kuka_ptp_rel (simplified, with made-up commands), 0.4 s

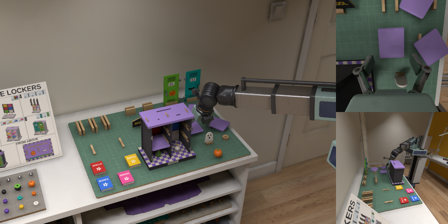R joints -43 79 108 113 -18 -63 49, 630 458 55, 40 0 -91, 0 -100 0, 88. Torso joints 699. Base. Camera -616 1138 1095, 75 -33 -57, -39 -92 1

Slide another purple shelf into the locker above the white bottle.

PTP_REL {A1 -0.03, A2 -1.31, A3 2.3, A4 2.2, A5 -0.22, A6 1.21, A7 0.49}
